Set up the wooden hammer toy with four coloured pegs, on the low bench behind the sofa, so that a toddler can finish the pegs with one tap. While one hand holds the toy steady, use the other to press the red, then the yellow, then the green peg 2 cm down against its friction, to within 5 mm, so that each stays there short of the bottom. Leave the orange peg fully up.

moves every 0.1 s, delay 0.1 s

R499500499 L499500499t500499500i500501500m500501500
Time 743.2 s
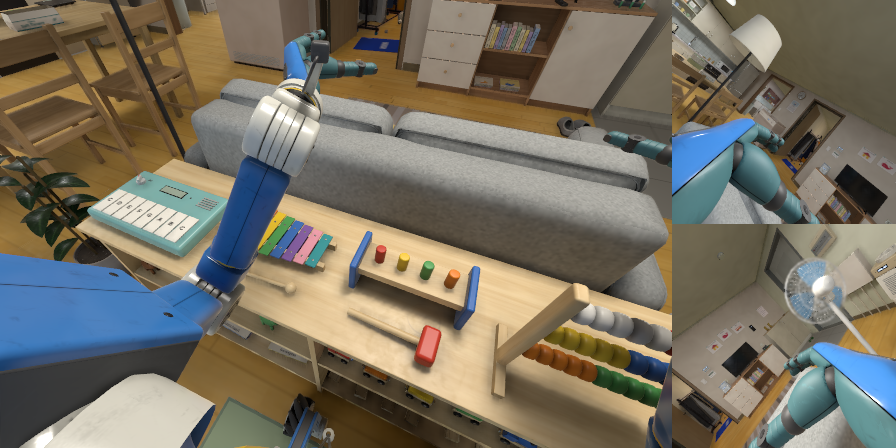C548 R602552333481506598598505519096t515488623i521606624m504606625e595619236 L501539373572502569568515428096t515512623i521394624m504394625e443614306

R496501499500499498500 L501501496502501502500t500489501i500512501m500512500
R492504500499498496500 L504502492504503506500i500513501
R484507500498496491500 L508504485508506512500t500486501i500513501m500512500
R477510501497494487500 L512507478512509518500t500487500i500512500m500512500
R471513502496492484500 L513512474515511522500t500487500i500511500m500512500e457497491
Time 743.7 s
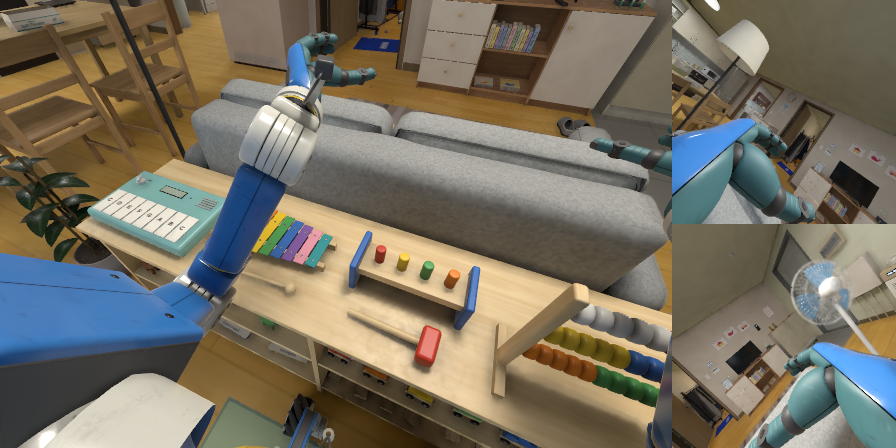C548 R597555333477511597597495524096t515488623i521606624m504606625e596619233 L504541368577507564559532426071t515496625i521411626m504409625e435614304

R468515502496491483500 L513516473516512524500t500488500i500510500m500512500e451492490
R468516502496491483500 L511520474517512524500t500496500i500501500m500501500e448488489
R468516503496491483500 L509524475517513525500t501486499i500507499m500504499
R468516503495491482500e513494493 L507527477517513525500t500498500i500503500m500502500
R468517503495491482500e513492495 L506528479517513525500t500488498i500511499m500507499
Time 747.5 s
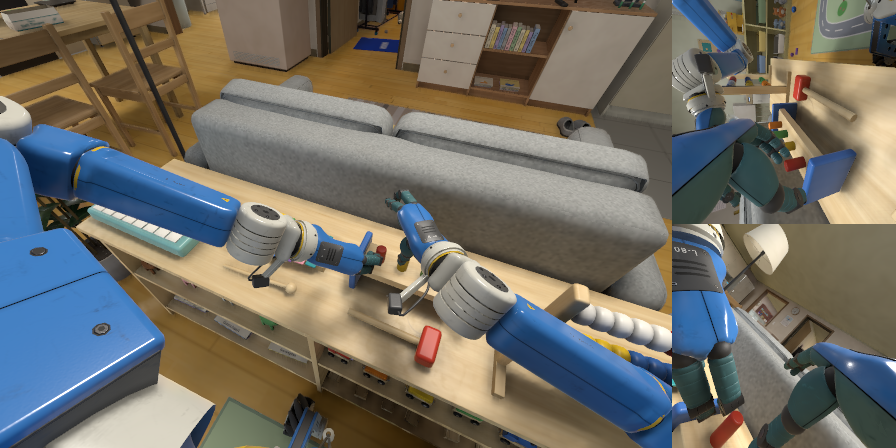C548 R528606339489580559485440579096t515488623i521606624m504606625e607603248 L507618333529571565409500541044t515483624i521424625m504423625e399545315

L507518507t500496500i500504500m500504500
L505518506i500504500m500504500
L503516505t500497500i500504500m500504500
L503516502t500496500i500504500m500504500
L503514498i500504500m500504500
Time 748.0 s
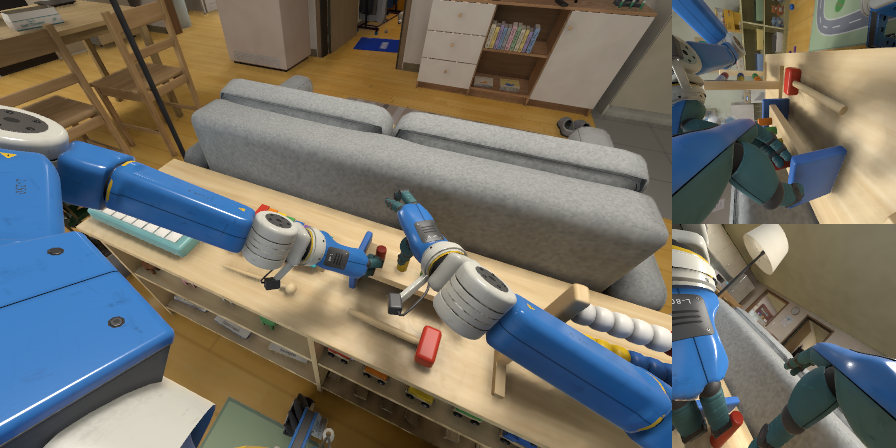C548 R528606339489580559485440579096t515488623i521606624m504606625e607603248 L510627337529571565409500541033t515477624i521430625m504429625e402552318

L501511497t500496500i500503500m500504500
L499510499t500496500i501502501m500504500
Lt500501500i502501501m500504500
Li502501501m500504500
Li502502501m500504501
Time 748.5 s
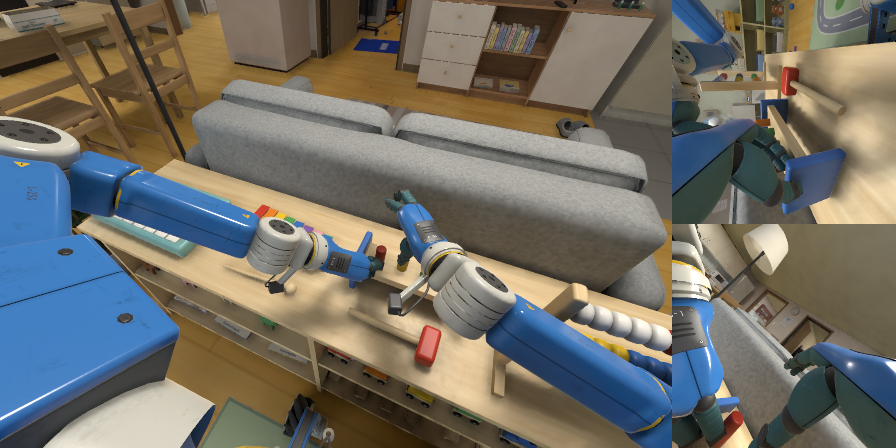C548 R528606339489580559485440578096t515488623i521606624m504606625e607603249 L511628337531570565409501542025t515476625i519436625m504436625e402555319

Rt505503501i500503499 Li502502501m500504501
R500501500t534524501i501513494m500508499 Li502503501m500505500
Rt557554489i503522488m500522494 Li502504500m500506499
Rt553580469i505532477m500535486 Li502505500m500506500
Rt517589453i504526479m500532484 Li502506500m500505500
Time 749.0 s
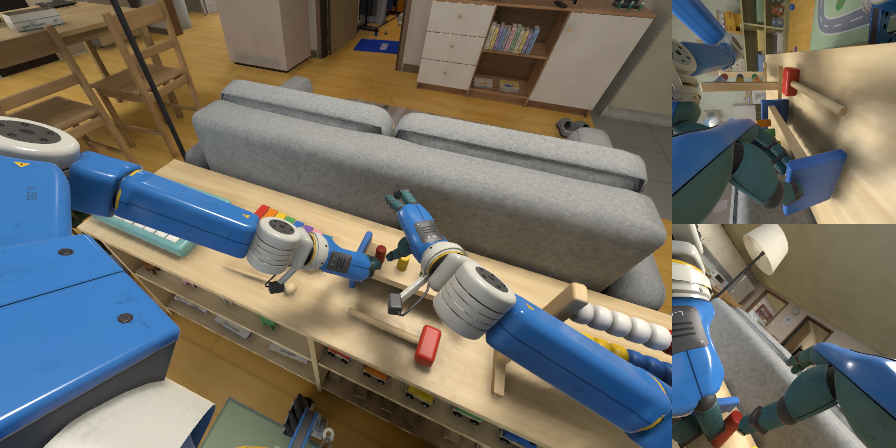C548 R528606339489580559485440578085t561521621i523621617m504621622e606603249 L511628337531569565409501542021t515477624i519439626m504443625e402555319

Rt486568460i503515486m500522486 Lm500505500
Rm500513489 Li502507500m500504500
Rt490512492i499498501m500506495 Li502508499
Rt496496504i494479516m500481513 Li502509499
Rt494480512i490447525m500431520 Lt500493499i501506498m500501499
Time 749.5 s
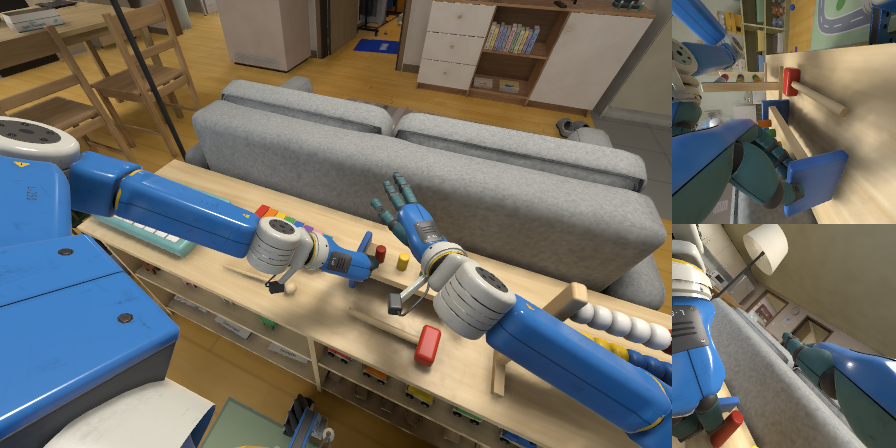C548 R528606339489580559485440578028t561601575i525636605m504652604e606603249 L512627337531569565409502542018t515478625i520441627m504449626e402555319

Rt482466512i493424518m501400489 Lt500492499i501506497
Rt471457503i497434505m502419458 Lt500491499i501507497m500502499
Rt471462495i500463497m501459451
Rt479474495i500490498m500490474
Rt490488497i500498499m501498492
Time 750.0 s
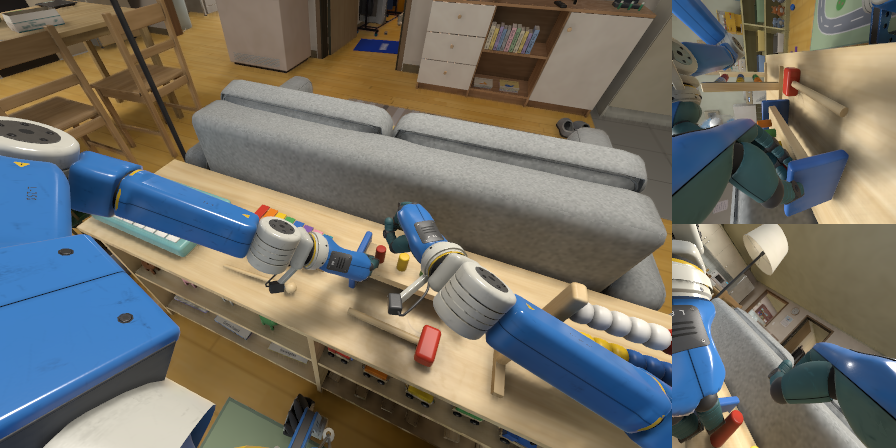C548 R528606339489580559485440578000t530554585i517549625m506545579e606603249 L512627337531569565409502542017t515477625i520441627m504449625e402555319

Rt493495497m501499497
R498503501t497498497 Lt501489498i501511497m500503499
R495505501t497499498 Lt501485497i501513496m500504498
R492509501t499500498
R490515501t499501498i500502501
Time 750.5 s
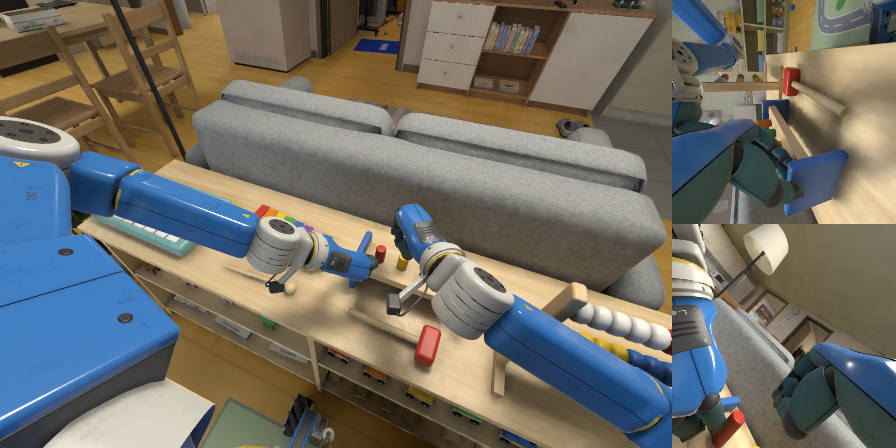C548 R527606339489580559485440578000t521543583i518546624m507543574e605604249 L512627337531569565409501542015t515476625i520443626m504450625e402555319

R490520501i500502501
R492523501
R496521501e496507496
R498517500
R500513500
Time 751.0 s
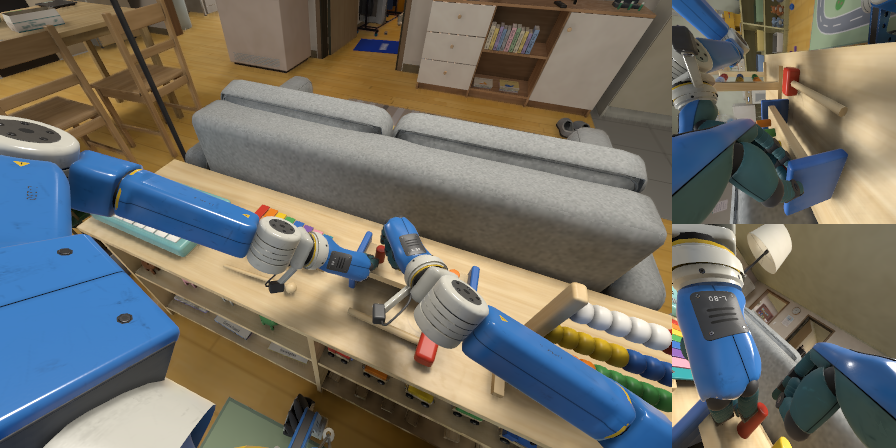C548 R523615339489580559485440578000t521544581i518548624m507543574e602609247 L512627337531569565409501542012t515476625i521447625m504449625e402554319

R500513500
R500513501
R499514501
R500515501
R500519501
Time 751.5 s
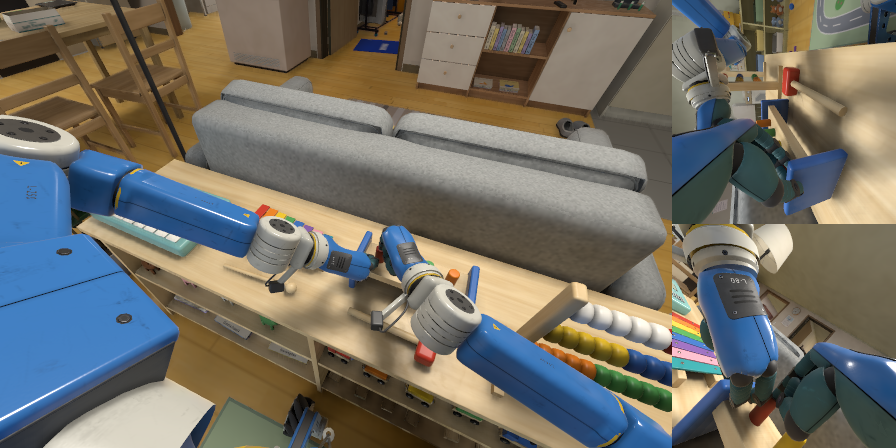C548 R523620339489579560486439578000t521544581i517549625m507543574e601611245 L511627337530569565409501542012t515475625i521448625m504449625e402554319

R500518502
R500514502i500498499
hold
hold
R501512502i499500500
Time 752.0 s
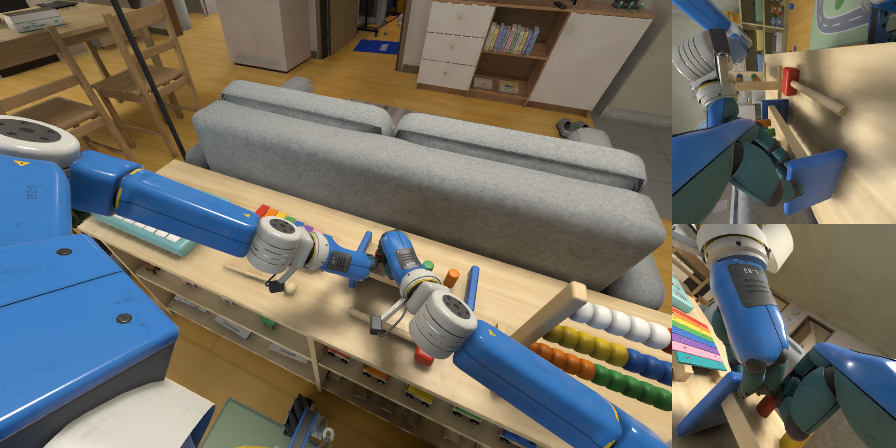C548 R523623339488579560485439578000t521544581i517550625m507543574e600612244 L511627337530569565409501542012t515475625i521448625m504449625e402554319

R501514502i499500500
R501514502
R501510502i500498499
R500500502e503494507
R501489502
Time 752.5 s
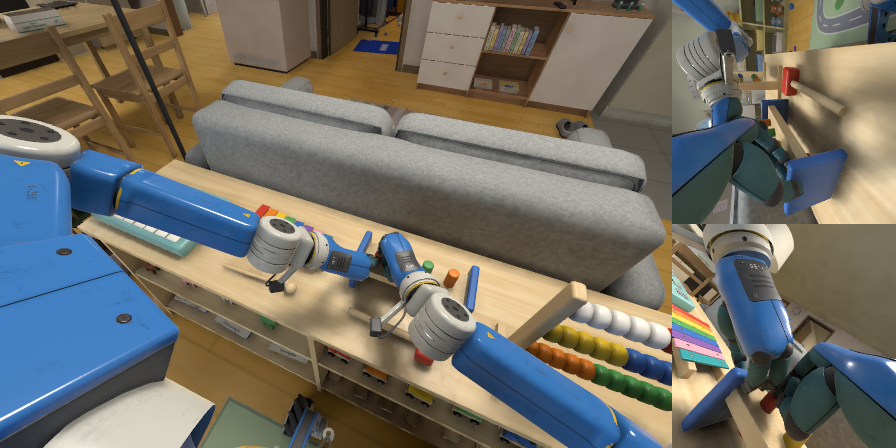C548 R523624339488579560486439578000t521544581i517551625m507543574e600613244 L511627337530569565409501542012t515475625i521448625m504449625e402554319

R502481501499501499500i500499500
R505479498500502500500i500497499
R511482495500504500500i500498500
R518488492500507500500i500499500
R522496490500509500500
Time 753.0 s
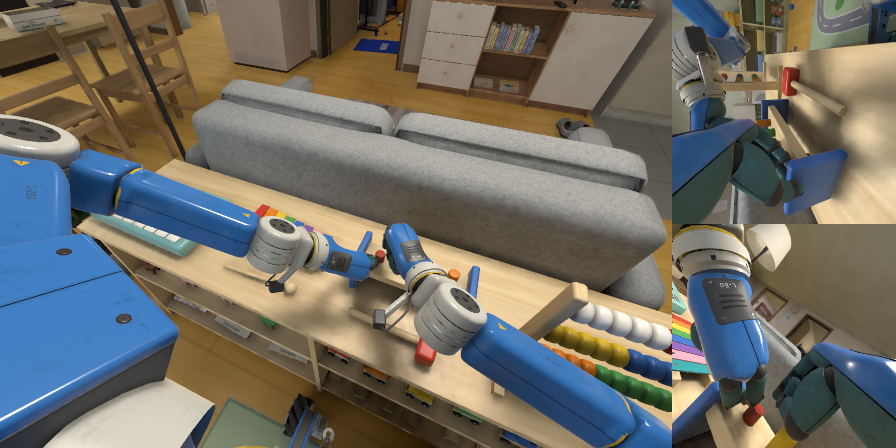C548 R526615338491580560488440579000t521544581i517547624m507543574e603610244 L512627337531569565409501542012t515475625i521448625m504449625e402554319

R522502491500509500500
R516507493500506500500e505501489
R509510497
R503513499500501500500
R500515500
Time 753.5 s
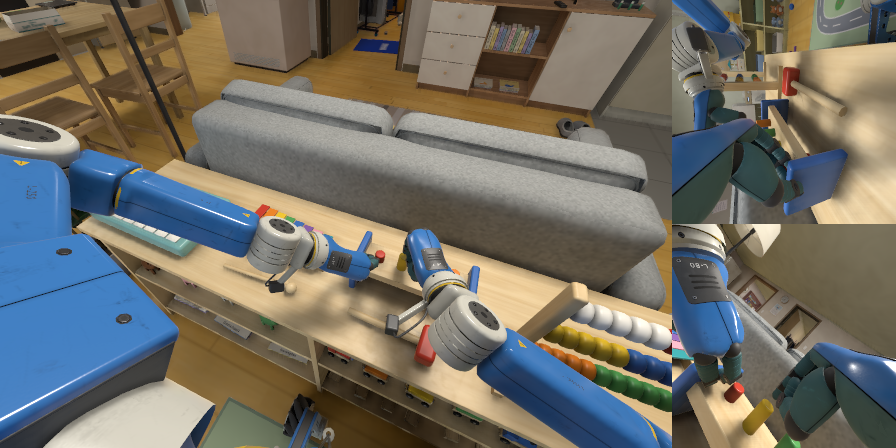C548 R535617334497580561497439579000t521544581i517548625m507543574e605611239 L511627337531569565409501542012t515475625i521448625m504449625e402554319

R499516500
R500516501
R500521501
R500521502
R500516501i500498499
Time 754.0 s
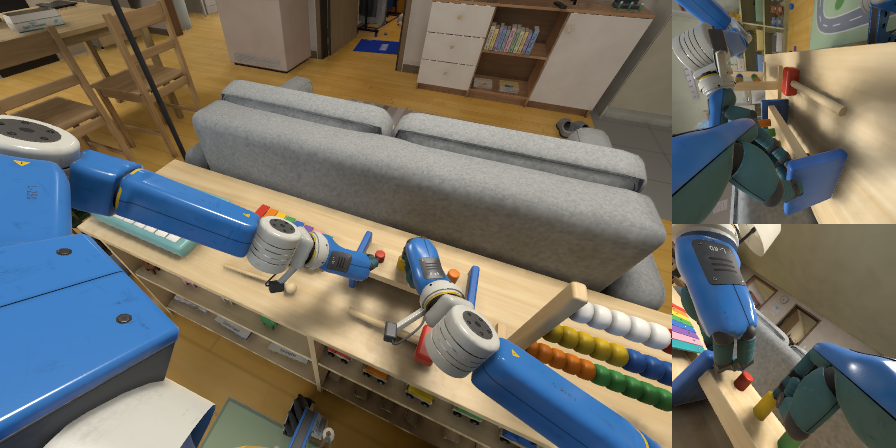C548 R534623334497579561497439579000t521544581i517549625m507543574e603614236 L511627337530569565409501542012t515475625i521448625m504449625e402554319

hold
hold
Ri500499500
Ri500501500
R500501501i500499500
R500492501
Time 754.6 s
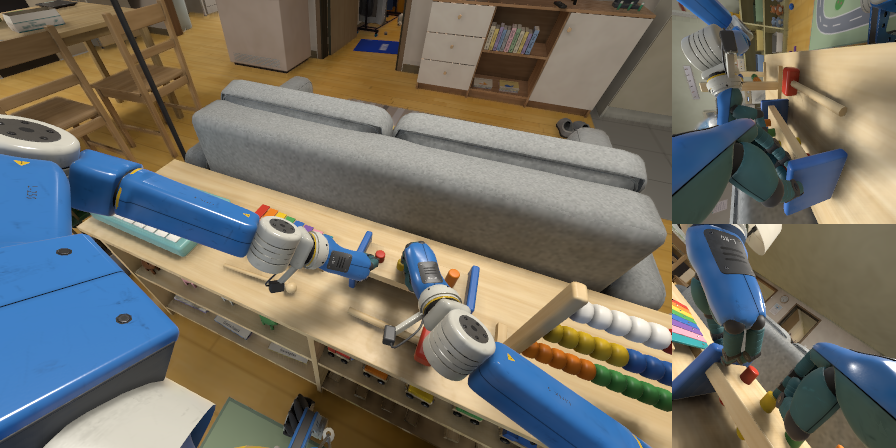C548 R534624334497579561497439579000t521544581i517549625m507543574e603614235 L511627337530569565409501542012t515475625i521448625m504449625e402554319

R501483501499501499500e505491512
R503479500
R508481497500503500500
R515485493500506500500i500501500
R520492491500508500500
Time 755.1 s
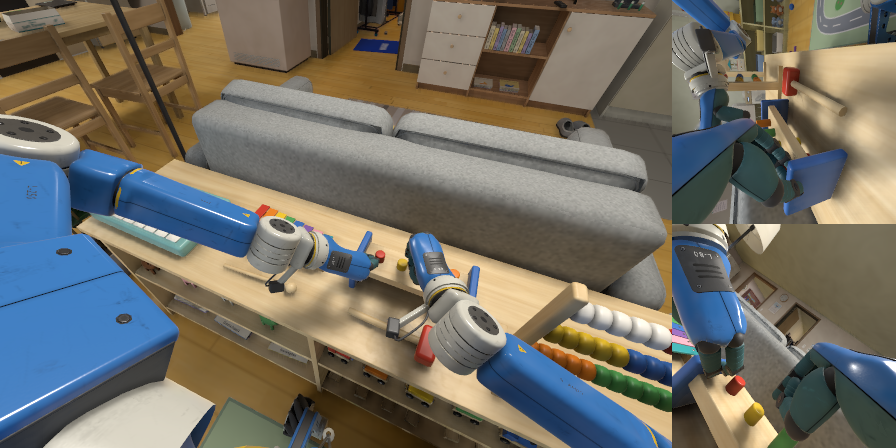C548 R537616333499580561499439580000t521544581i517547624m507543574e605611237 L512627337531569565409501542012t515475625i521448625m504449625e402554319

R523499490500509500500
R519505492500507500500i500499500
R512508495500505500500i500498500e503500492
R505511498i500499500
R502514500i500501500
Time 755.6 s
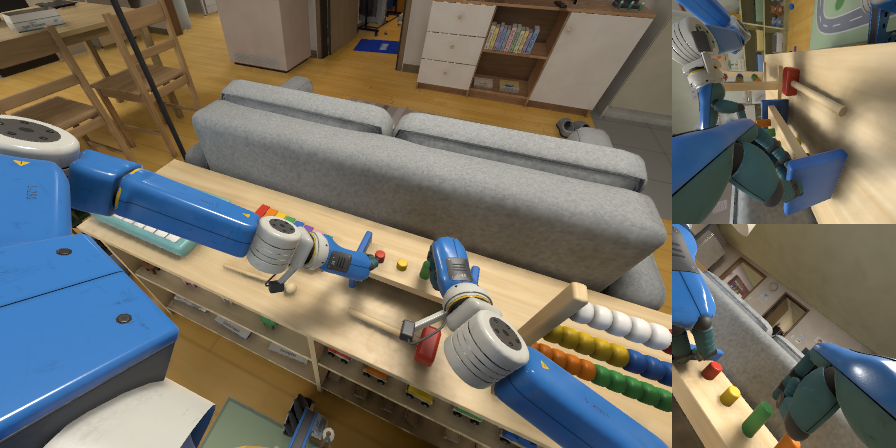C548 R546616329506580560508439579000t521544581i517547624m507543574e607612232 L511627337530569565409501542012t515475625i521448625m504449625e402554319

R500516500
R500516500
R499518500
R500521501
R500520501
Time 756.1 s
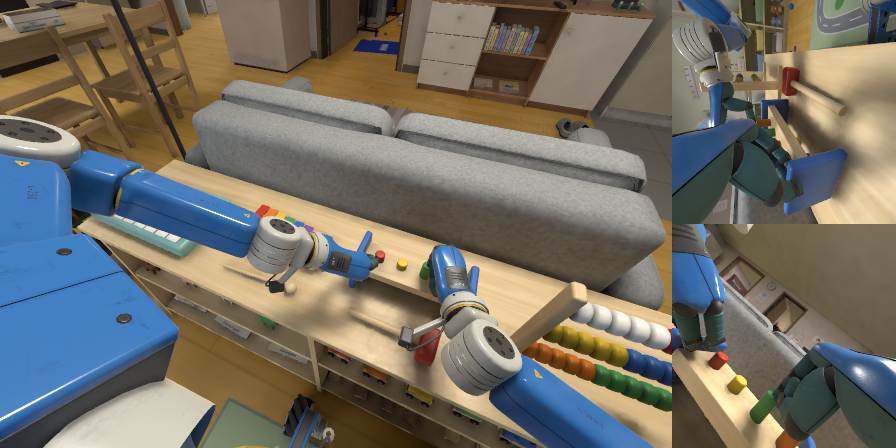C548 R546621329506579561509438578000t521544581i517548624m507543574e606614229 L512627337530569565409501542012t515475625i521448625m504449625e402554319

hold
hold
Ri500501500
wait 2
R500508502
R500509502
hold
R500508501
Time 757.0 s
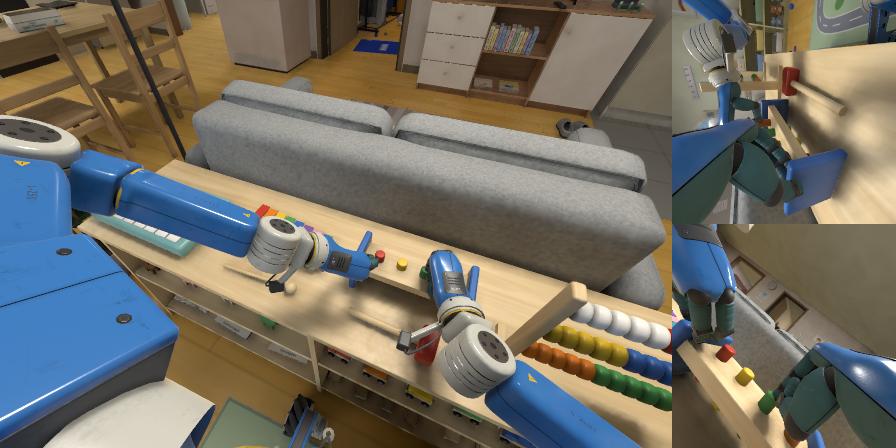C548 R546624329506579561508439578000t521544581i517548625m507543574e605614228 L512627337530569565409501542012t515475625i521448625m504449625e402554319

R500500501
R500490501e503494510
R500483502i499501500
R500480501i499501500
R499483500i500501500
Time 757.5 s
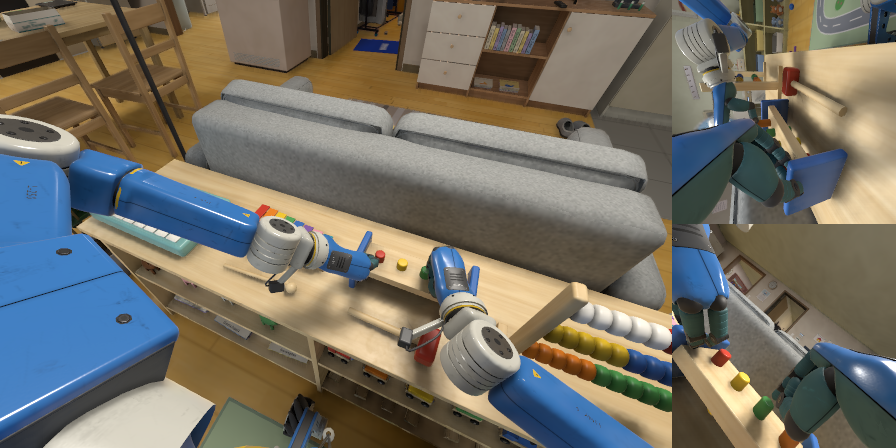C548 R546619329506580560509439579000t521544581i517546624m507543574e607612231 L511627337530569565409501542012t515475625i521448625m504449625e402554319

R499488500i500501500
R499494501i500501500
Ri500501500
hold
Ri500501500
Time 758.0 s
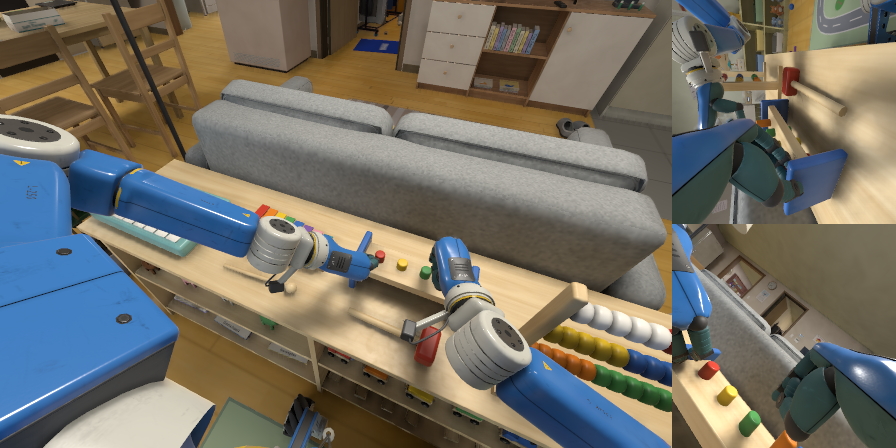C548 R546615329506580560509439579000t521543581i518545623m507543574e607611232 L511627337530569565409501542012t515475625i521448625m504449625e402554319

hold
hold
Ri500501500
R500503502
hold
R499503502
R499502501
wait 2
Le501507501
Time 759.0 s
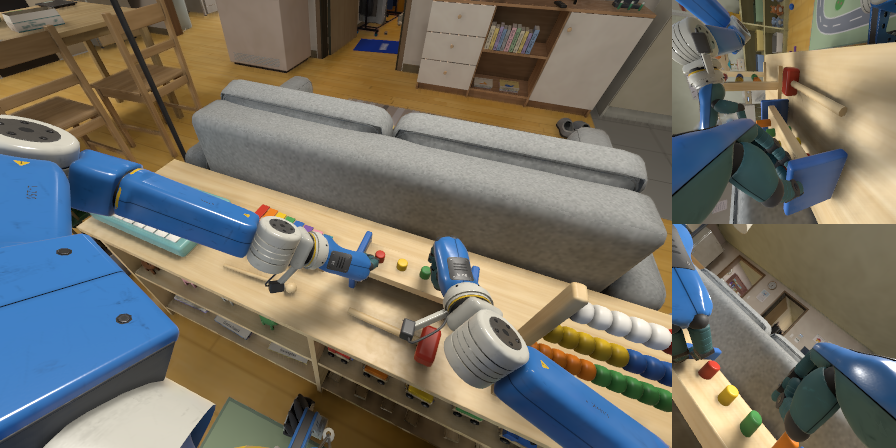C548 R546615330506580560509439579000t521543581i518544623m507543574e606612232 L511627337530569565409501542012t515475625i521448625m504449625e402554319

Le498517497
Le493522494
Le494527492
Le495529491
Le494531489
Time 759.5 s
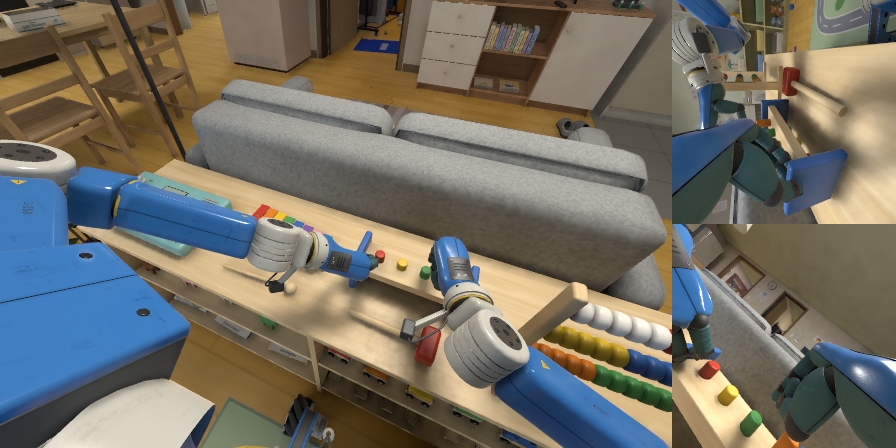C548 R546615330506580560509439579000t521543581i518544623m507543574e607612232 L511627337530570565409501542012t515475625i521448625m504449625e398563315

Le495532488
Le496533487
Le497534486
Le498536484
Le500540481
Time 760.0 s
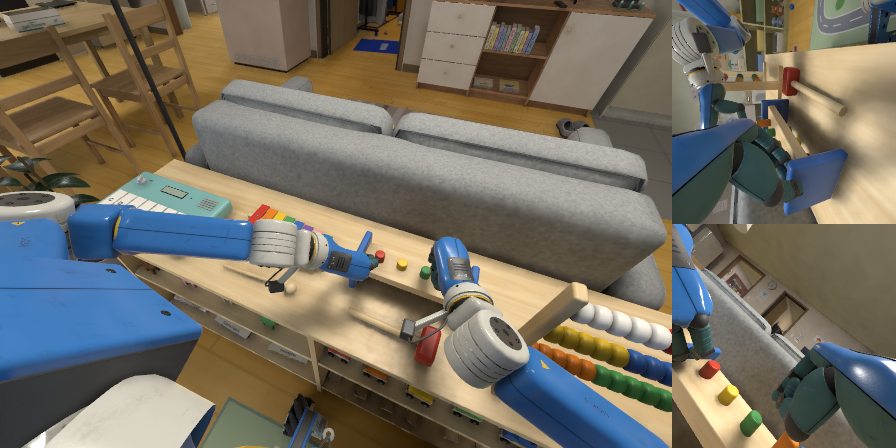C548 R546615330506580560509439579000t521543581i518544623m507543574e607612232 L511627337531569565409501542012t515475625i521448625m504449625e395578308

Le502544478
R500500500 L498509501t500492498i500503499m500503499e505540480
R500498500 L499504499t500499500i500501500m500501500e506524490
R500494499 L500498497t500502500i500498500m500498500e505508499
R501490497 L499494495t500504500i500496500m500496500
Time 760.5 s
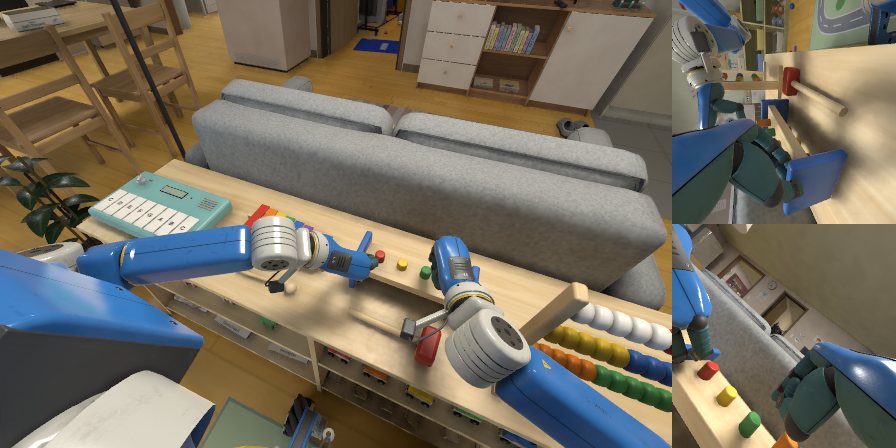C548 R546614329506580560509440579000t521543581i518544623m507543574e607611232 L511627336529570565409500541014t515477625i521448625m504448626e395591299

R501486495 L497488493t500507499i500485501m500486501
R502484493 L495482490t500517499i500478500m500473500
R503484492e506492505 L492478489t500518499i500473500m500472499
R503484491e507491504 L490475489t500510500i500479500
R503485491 L488475490t500501500m501490499
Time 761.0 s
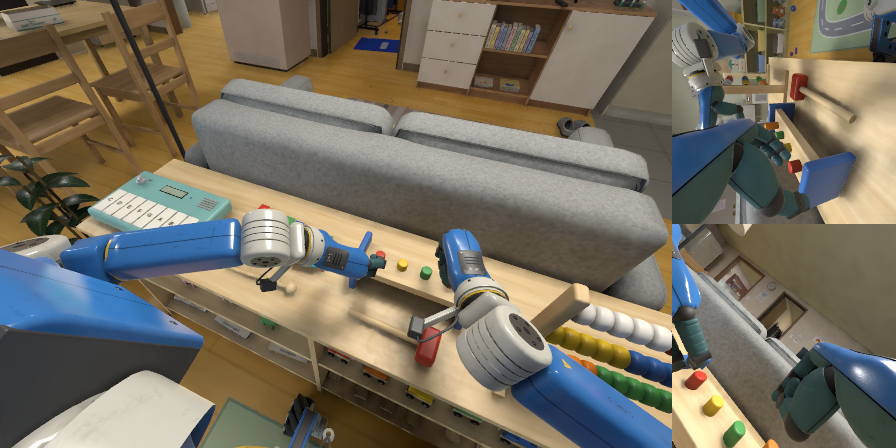C548 R547606326506580560509440579000t521543581i518544623m507543574e609608233 L508618332529571565409500541061t515495624i521419625m504418625e392585299

R504486491 L487476491
R504488491 L491479491e495499495
R503491493 L496483492501501500500e513551479
R501494495 L494490496500500500500e526583464
L492497499e523562470
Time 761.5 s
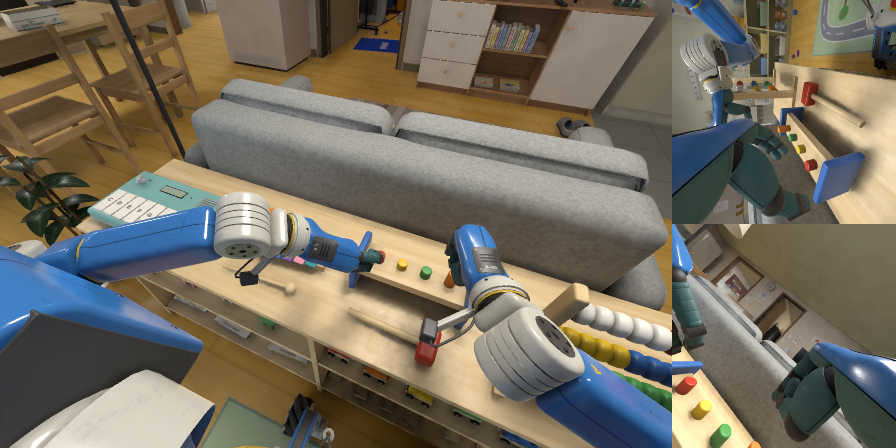C548 R549601323506580560508440579000t521543581i518544623m507543574e611606233 L504608328530570564409500542063t515492624i521414626m504414625e393597291

Le511525487
hold
hold
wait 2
R500500498
R500499497
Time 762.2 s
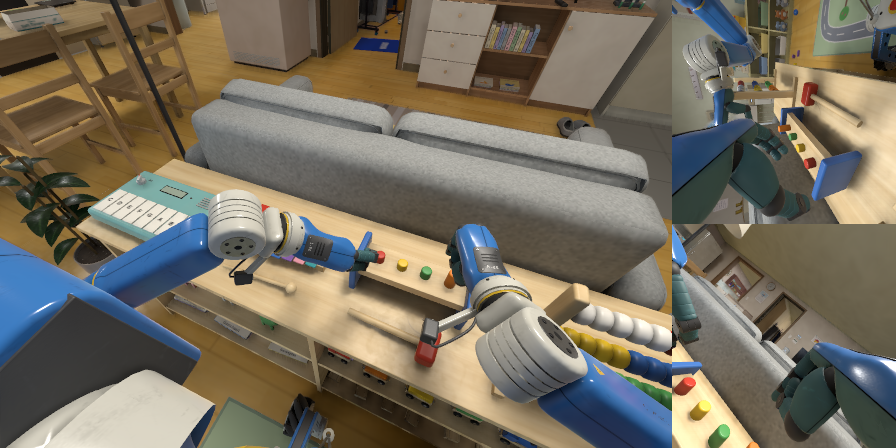C548 R549601323506580560509440579000t521543581i518544623m507543574e611606233 L503608329529571565409500541063t515492624i521414626m504414625e395603287

hold
hold
hold
hold
hold
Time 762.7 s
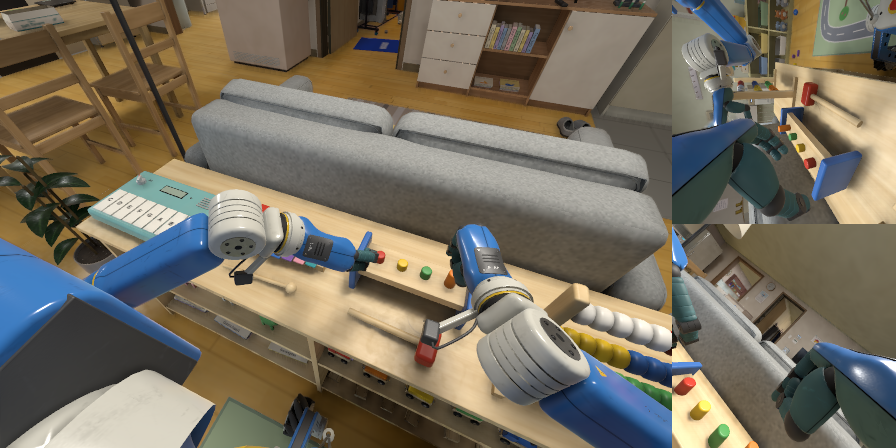C548 R549600322506580560508440579000t521543581i518544623m507543574e611606233 L503608329529571565409500541063t515492624i521414626m504414625e395603287

hold
hold
hold
hold
hold
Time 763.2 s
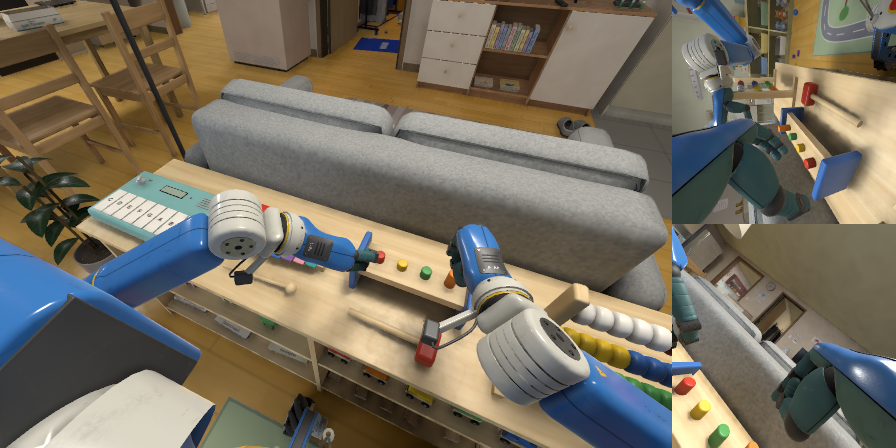C548 R549600322506580560509440579000t521543581i518544623m507543574e611606233 L503608329529571565409500541063t515492624i521414626m504414625e395603287

done
